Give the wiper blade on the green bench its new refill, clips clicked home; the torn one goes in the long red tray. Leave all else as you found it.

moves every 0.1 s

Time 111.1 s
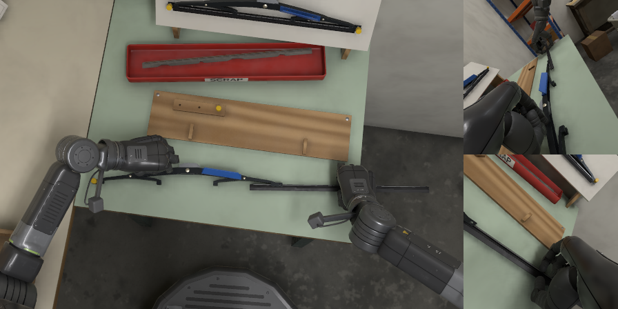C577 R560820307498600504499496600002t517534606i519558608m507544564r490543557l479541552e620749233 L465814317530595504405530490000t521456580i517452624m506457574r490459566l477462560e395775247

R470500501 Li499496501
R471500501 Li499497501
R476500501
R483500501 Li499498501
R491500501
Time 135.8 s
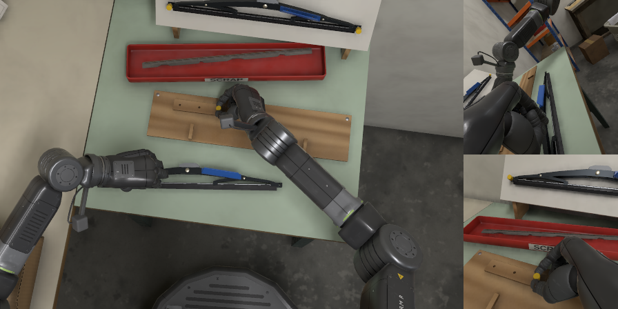C577 R494813352443582509514499599000t515535624i516556625m506544572r490540564l479539557e571768265 L460803306529596503405529490000t521456580i517452625m506457574r490459566l477462560e385770239

Ri502487495m500500497r500500497l501501498
Rt502515495m500500497l501501498
Rm500500497r500500497l500500498
Rm500500497r500500497l500500498
R501498499
R501493499m500500497r500501497l500501498
R501488498
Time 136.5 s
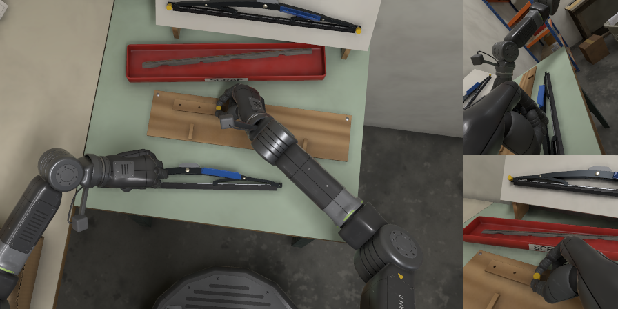C577 R494812352443582509514499599000t515535624i516556625m506544566r490540559l478540553e572768265 L460803306529596503405529490000t521456580i517452625m506457574r490459566l477462560e385770239

R504482495m500500497l500501498
R509479489
R521483476m500501498r500501499l500501499
R530491463
R534495458
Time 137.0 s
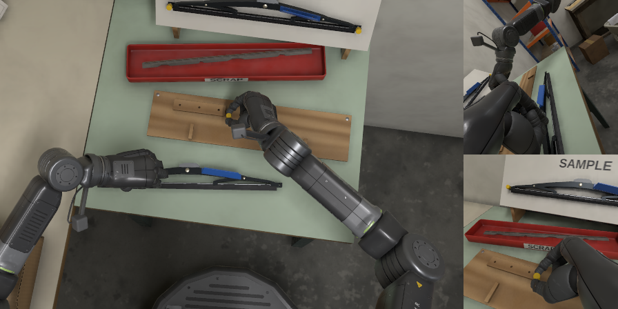C577 R502804343443582509515499599001t515535624i516556625m506545563r490541557l478542551e583768259 L460803306529596503405529490000t521456580i517452625m506457574r490459566l477462560e385770239

R535496456r500502499e544499469
R535499456500497500500
R535502456499494500500
R534505457499493500500
R533506460499493500500
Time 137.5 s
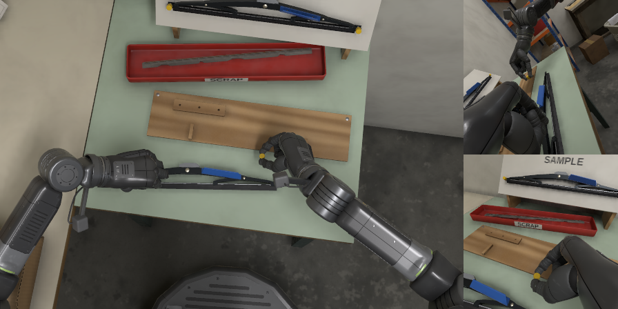C577 R520804319443582506509499600001t515535624i516556625m506545563r490543556l478542551e606765241 L460803306529596503405529490000t521456580i517452625m506457574r490459566l477462560e385770239

R527507467499494500500
R520507475499495501500
R511510486
R504512494
R501508499
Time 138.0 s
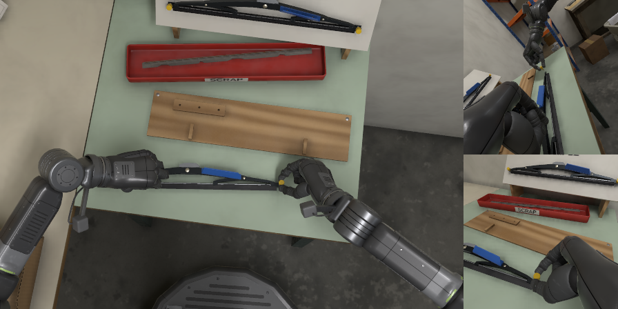C577 R529809308442582501502500600001t515535624i516556625m506545563r490543556l478542551e615761231 L461803306529596503405529490000t521456580i517452625m506457574r490459566l477462560e385770239

Rt503515495
R500500500
hold
hold
R500501501499500500500
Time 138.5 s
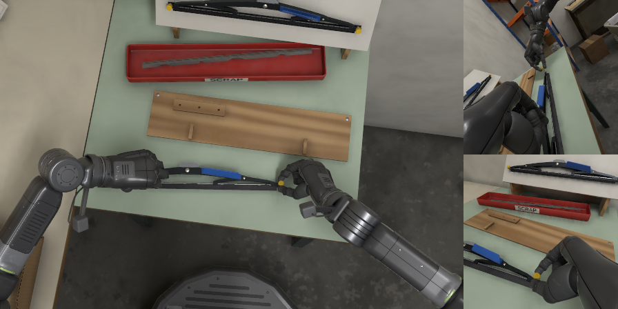C577 R529810308442582501502500600001t515535624i516556625m506545563r490543556l478542551e614761230 L461803306529596503405529490000t521456580i517452625m506457574r490459566l477462560e385770239

R500502502498500500500
R499504502498500501500
R499504501498500501500
R499505500
R500505500
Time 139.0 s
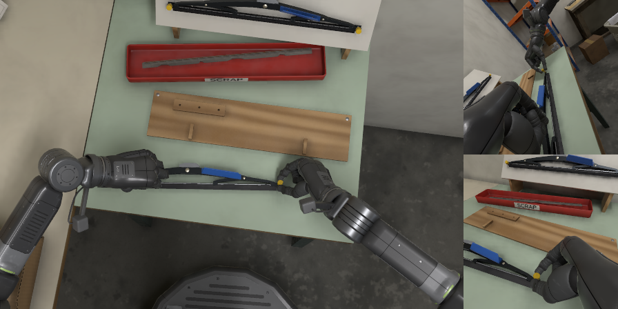C577 R528812309442581499502503600001t516535624i516556625m506545563r490543556l478542551e614761232 L461803306529596503405529490000t521456580i517452625m506457574r490459566l477462560e385770239

R500505499
R500504500
R500503500
hold
hold
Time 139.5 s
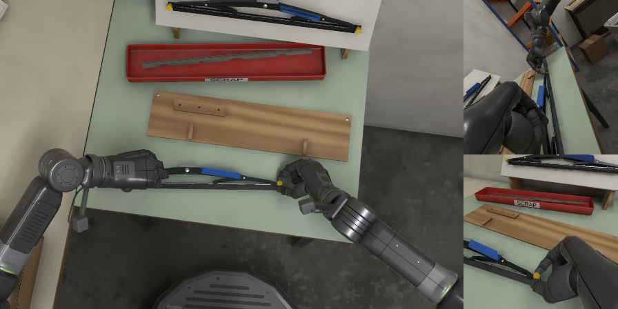C577 R528814309442581499502503600001t516535624i516556625m506545563r490543556l478542551e613762232 L461803306529596503405529490000t521456580i517452625m506457574r490459566l477462560e385770239

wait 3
R500500500
hold
hold
R500500500t501508498i501494498
Rt500499500i500499500
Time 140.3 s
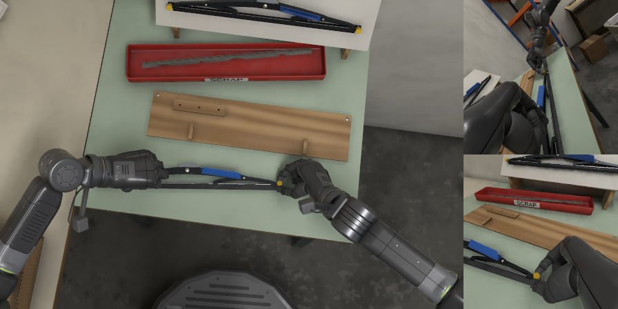C577 R528814309442581499502503600001t516534624i516557625m506545563r490543556l478542551e613762232 L461803306529596503405529490000t521456580i517452625m506457574r490459566l477462560e385770239

Ri500501500
Rt500498500i500502500
Rt500498500i500502500
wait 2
Rt500501500i499502500m500500503r500499502l500500502
Rt500499500i499504500m500499506r500498506l501498505
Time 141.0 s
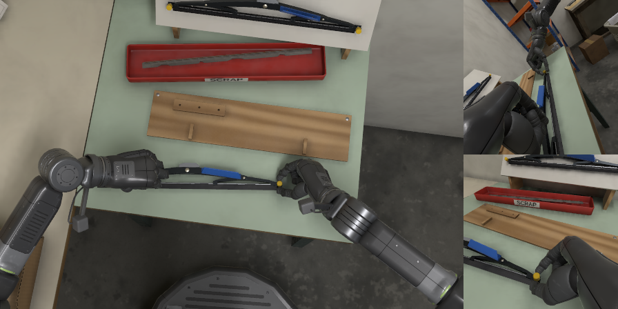C577 R528815309442581499502503600006t515531625i516559626m506545564r490543556l478542551e613762232 L461803306529596503405529490000t521456580i517452625m506457574r490459566l477462560e385770239

Rm500497506r500498504l501497505
Rm500499506r500497504l501498505
Ri500501500m500501504r500498503l500500503
R500497500t500499500i500502500m500501504r500499503l500500502
R500494500i500501500r500500502l500500502
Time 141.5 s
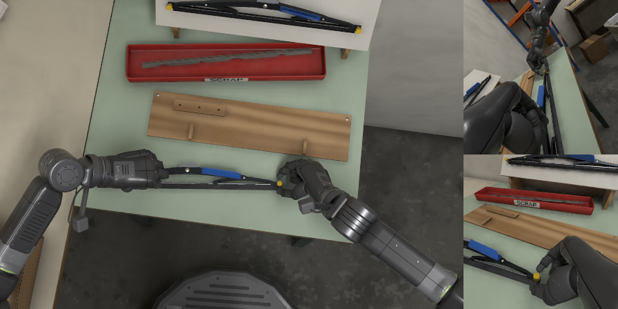C577 R528814309442581499502503600008t515530625i515563626m506544572r490539563l478540558e613762232 L461803306529596503405529490000t521456580i517452625m506457574r490459566l477462560e385770239

R500491499500500499500r500500502e503494503
R499488496500500497500m500500501
R498489493501500493500r500501501
R498493491502500489500r500501501
R498496490502500489500
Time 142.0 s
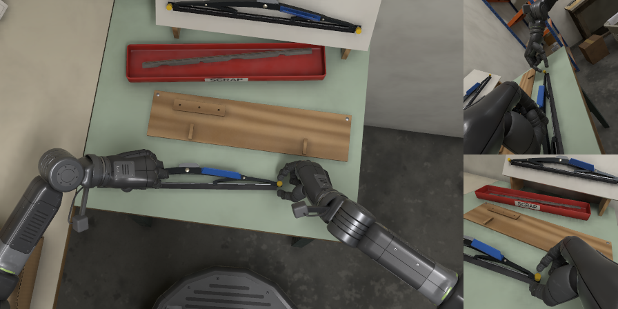C577 R528810306450587500503502600009t515530625i515564626m507544574r490540565l478539559e613761233 L461803306529596503405529490000t521456580i517452625m506457574r490459566l477462560e385770239

R498498492502500491500
R499499495501499494500
hold
hold
hold
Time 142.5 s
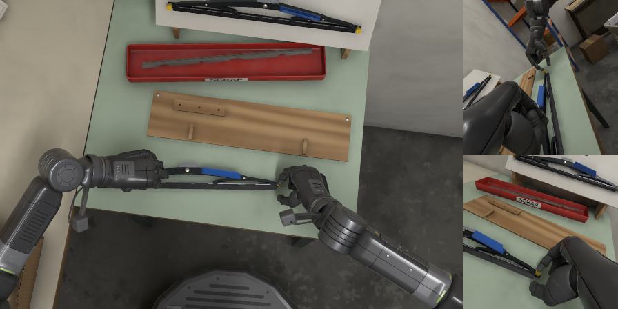C577 R528810304458591501502500600009t515530625i515564626m507544574r490540566l478539559e612762233 L460803306529596503405529490000t521456580i517452625m506457574r490459566l477462560e385770239

R501502500
R502504500
R502504500
R501504499
R501505498
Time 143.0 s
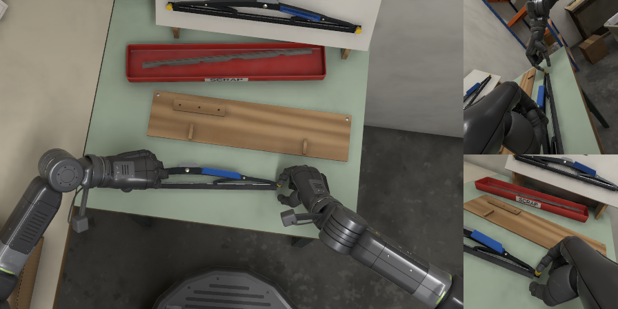C577 R528811304458591501502499600009t515530625i516563625m507544574r490540566l478539559e612762233 L460802306529596503405529490000t521456580i517452625m506457574r490459566l477462560e385770239

R501506498i499501500
R501508498i499502500
R501508498
R501508497
Ri499503501
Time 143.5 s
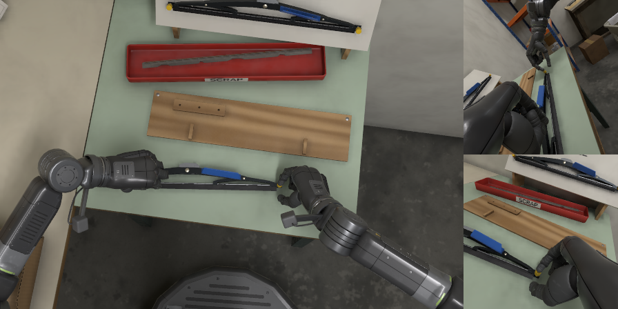C577 R528811304457590502502498600009t515530625i516563625m507544574r490540566l478539559e613762232 L460803306529596503405529490000t521456580i517452625m506457574r490459566l477462560e385770239

hold
Ri498504502
hold
hold
Ri498505501
R501509497i498506501
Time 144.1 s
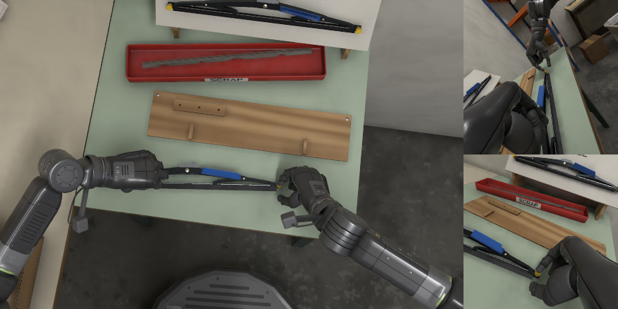C577 R528811304457590503502498600009t515530625i515562625m507544574r490540566l478539559e613762232 L460802306529596503405529490000t521456580i517452625m506457574r490459566l477462560e385770239

hold
Ri498506501
hold
Ri498506501
hold
R502509498i498507501
R503509499
hold
hold
R503509499i498507501
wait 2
R502509500i498508501
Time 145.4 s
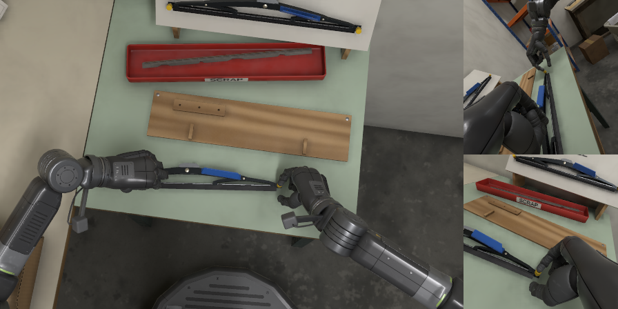C577 R528811304457590502501498600009t515530625i515563625m507544574r490540566l478539559e613762232 L460802306529596503405529490000t521456580i517452625m506457574r490459566l477462560e385770239

R501509500
hold
hold
Ri498509502
R500508498i498510502
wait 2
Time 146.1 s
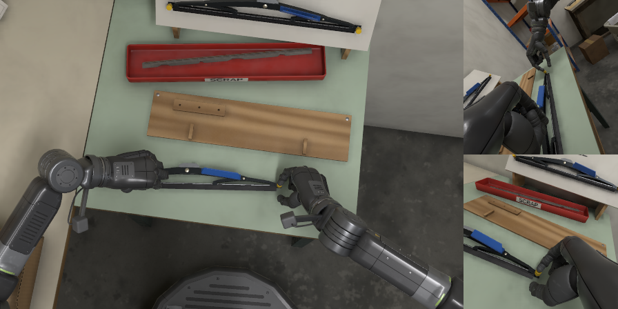C577 R528811304457590502502498600009t515530625i515564625m507544574r490540566l478539559e612763232 L460802306529596503405529490000t521456580i517452625m506457574r490459566l477462560e385770239

L500500501
hold
Ri498510503
R501509497i497510503
R502509496
hold
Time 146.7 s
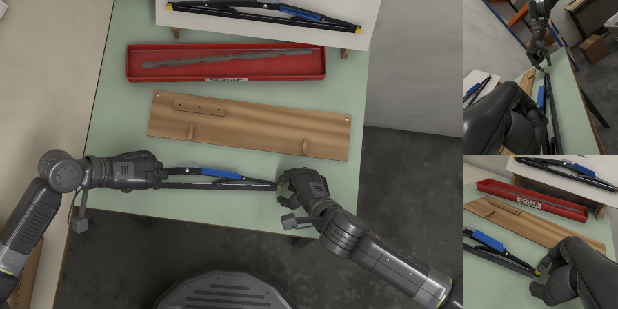C577 R528810303457590503502498600010t515530625i515565627m507544574r490540566l478539559e613762232 L460802305529596503405529490000t521456580i517452625m506457574r490459566l477462560e385770239

R502510498i498509501
Ri498508500
hold
Ri498507500
R503510500
R504510500i498506501
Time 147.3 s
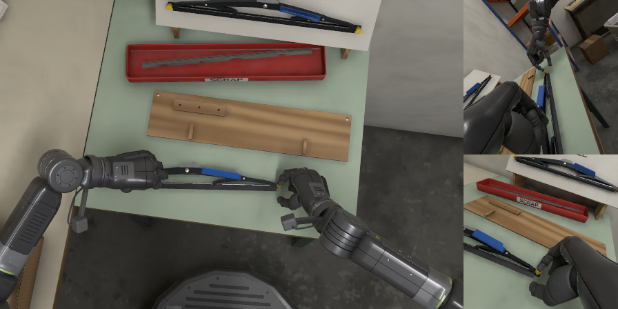C577 R528811303457590503501498600010t515530625i515566625m507544574r490540566l478539559e613762232 L460802306529596503405529490000t521456580i517452625m506457574r490459566l477462560e385770239

R504509500i498506501
Ri498506501
Ri498506501
Ri498506501
hold
R501509499i498505501
R499509499
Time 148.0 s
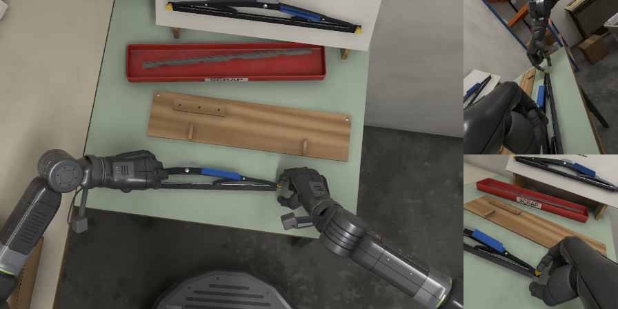C577 R528811304457590503502498600010t515530625i515565625m507544574r490540566l478539559e613762232 L460802306529596503405529490000t521456580i517452625m506457574r490459566l477462560e385770239

R499509499
hold
hold
R500505499
R501501500
R501498501
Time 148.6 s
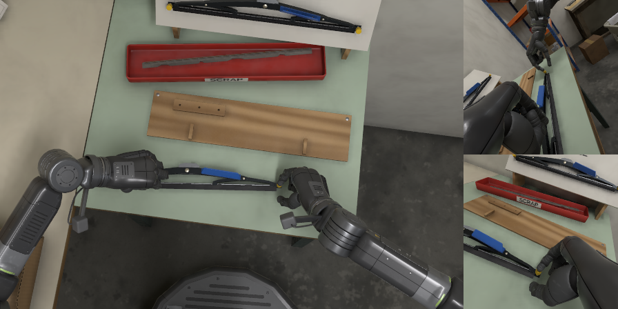C577 R528810304458591502502499600010t515530625i515565625m507544574r490540566l478539559e612763232 L460803306529596503405529490000t521456580i517452625m506457574r490459566l477462560e385770239

R502496502
R501496502i499501501
Ri501496500
Ri501495499
hold
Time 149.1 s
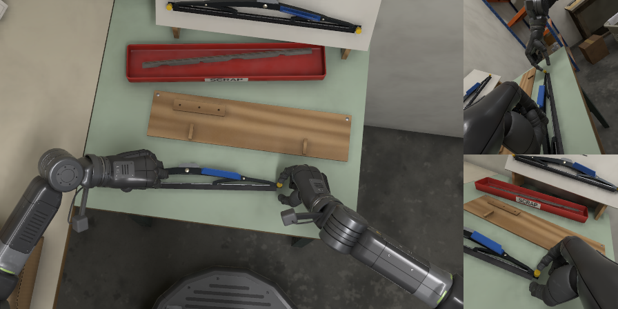C577 R528809304458591501502500600011t515529625i515566626m507544574r490540566l478539559e613762233 L460803306529596503405529490000t521456580i517452625m506457574r490459566l477462560e385770239

R500498499i500498499
R500495498
R500493497
R500497497
R499503497500501500500
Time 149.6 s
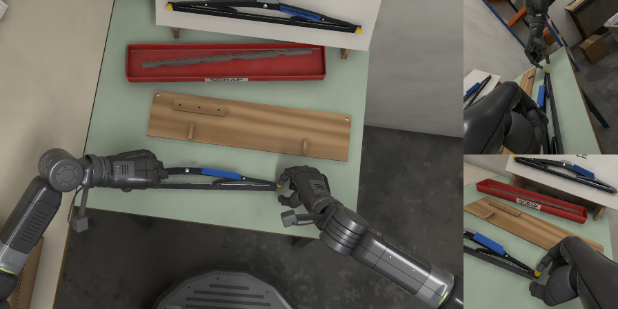C577 R528808303458591501502500600010t515529625i515564625m507544574r490540566l478539559e613761233 L460803306529596503405529490000t521456580i517452625m506457574r490459566l477462560e385770239

hold
R500501499
hold
hold
R500503501
R500506502
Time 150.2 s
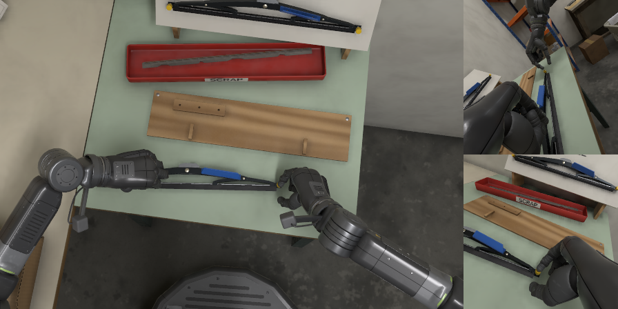C577 R528809303458591501503500600010t515529625i515564625m507544574r490540566l478539559e613762232 L460803306529596503405529490000t521456580i517452625m506457574r490459566l477462560e385770239

R499506501
R500504500
R500504499
R500506498
R500507498
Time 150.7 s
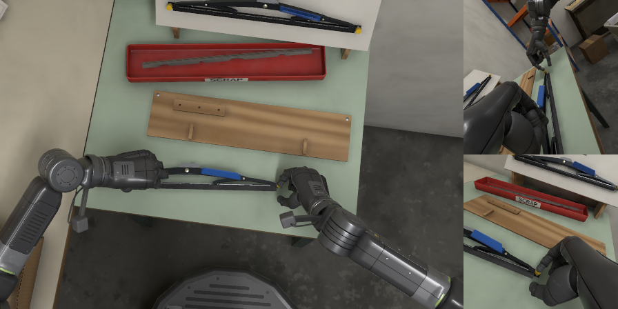C577 R528811304458591502503499600009t515529625i515563625m507544574r490540566l478539559e612763232 L460802306529596503405529490000t521456580i517452625m506457574r490459566l477462560e385770239

R500508498
Ri499502501
Ri499503501
R500507498
Ri499504502
R501506498t500497500i499507502
R501504498i499509502 L500498500
